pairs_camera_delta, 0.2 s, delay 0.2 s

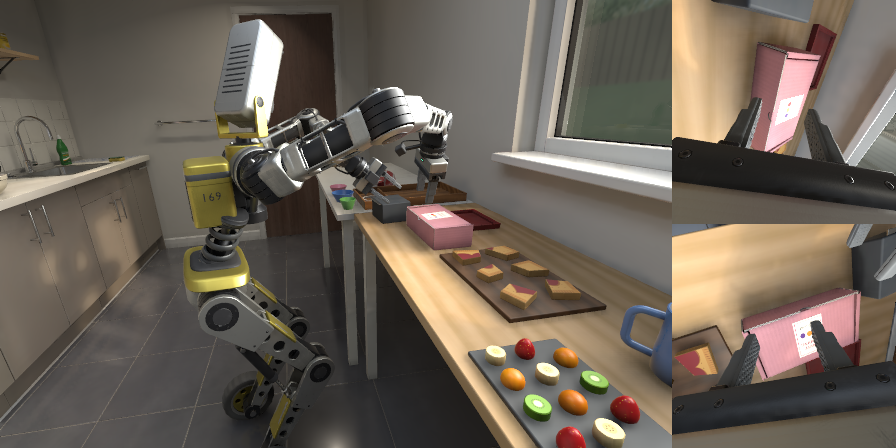R 258 -90 958, 1 80 60, -15 -59 79, 60. L 184 -103 1088, 79 54 29, 60 -78 -18, 50. Base. Camera 405, -5 -94 -33

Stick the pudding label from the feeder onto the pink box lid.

R: position x=-6 y=+0 z=-16 rotation rx=-0.2 ry=-0.1 rz=+0.2 | L: position x=+0 y=+0 z=+0
